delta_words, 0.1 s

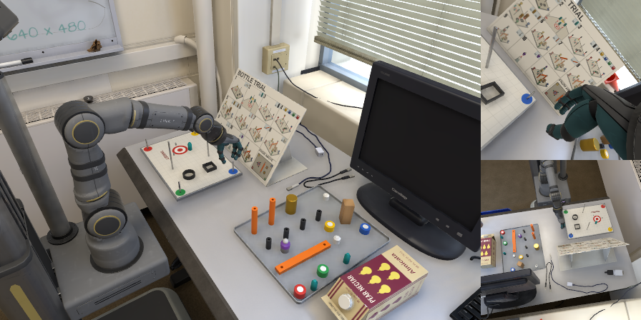R -43 673 917, -1 100 0, 79 0 61, 28, tips 13 19 104, 20 59 105, 5 60 105. Base. Camera 1541, -1 60 80, 100 1 0

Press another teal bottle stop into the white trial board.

R right 51 up 4 near 39 cw 6 open 1t500500500i500500500m500500500 B500500500
